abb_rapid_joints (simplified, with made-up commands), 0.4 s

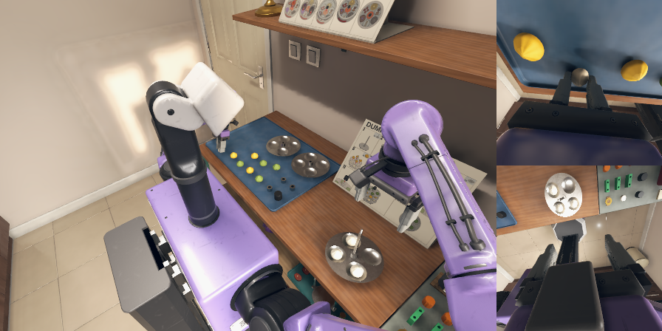R joints 152 53 67 111 1 -131 104, 369 -209 398, 0 0 -100, 0 -100 0, 94. L joints 96 79 61 58 66 101 -57, 386 679 27, -24 2 -97, -7 -100 0, 31. Torso joints 763. Base. Camera -27 -378 863, 36 66 -66, 83 -54 -10
T_ROB_R: MoveAbsJ [151.9,53.2,67.1,111.2,0.8,-131.2,103.7], v10, fine, tool0;
T_ROB_R: g_MoveTo 94.0;
T_ROB_L: MoveAbsJ [95.9,78.5,60.8,58.2,66.4,100.5,-56.5], v10, fine, tool0;
T_ROB_L: g_MoveTo 31.1;
Set_torso [762.7];
Set_base [0.0,0.0,0.0];

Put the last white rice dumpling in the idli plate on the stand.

T_ROB_R: MoveAbsJ [152.0,53.4,67.1,111.3,0.8,-131.2,103.7], v10, fine, tool0;
T_ROB_L: MoveAbsJ [101.9,81.0,61.0,62.0,59.8,107.4,-58.1], v60, fine, tool0;
T_ROB_L: g_MoveTo 27.6;
